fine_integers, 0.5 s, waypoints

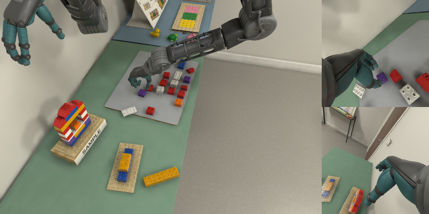R 379 -85 475, 0 0 -100, 100 0 0, 96, tips 15 -12 123, 21 106 124, 4 106 125, -13 107 122. L 41 -45 65, 1 0 -100, -10 100 0, 39, tips 15 -19 124, 24 -74 125, 7 -73 125, -10 -40 66. Base. Camera 653 391 800, -56 -31 -77, -47 88 0
37933,-8528,47481,-22214,-22214,10,9600,1493,-1203,12306,2112,10564,12424,394,10632,12533,-1255,10668,12163,4095,-4486,6488,-1541,31318,21,3937,1526,-1938,12414,2377,-7408,12531,656,-7342,12494,-997,-3995,6570,0,0,0

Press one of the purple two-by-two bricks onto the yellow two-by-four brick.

37953,-8506,47512,-22215,-22215,1,9600,1492,-1200,12307,2113,10562,12425,393,10631,12533,-1256,10666,12164,4139,-4436,5735,-1539,31327,6,3916,1525,-1899,12406,2386,-7412,12554,656,-7336,12497,-998,-3995,6580,-22,-7,1
